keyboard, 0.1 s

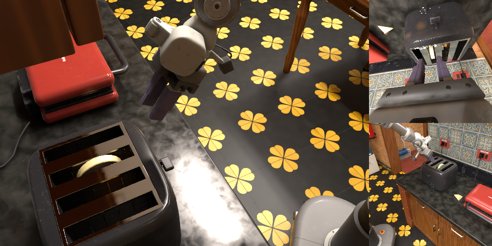R -61 465 453, -51 83 -24, 44 1 -90, 32. Camera 758, 0 75 66, 100 0 0

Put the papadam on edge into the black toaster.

> d4 r1 w2
